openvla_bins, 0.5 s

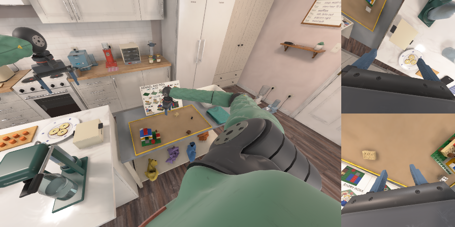R -24 -18 1040, 0 73 69, -42 62 -66, 62. L -563 -142 600, 0 73 69, -71 48 -51, 110. Camera 845, 0 -73 -69

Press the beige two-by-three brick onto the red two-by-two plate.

184 104 188 128 169 165 136 128 128 128 128 128 128 255
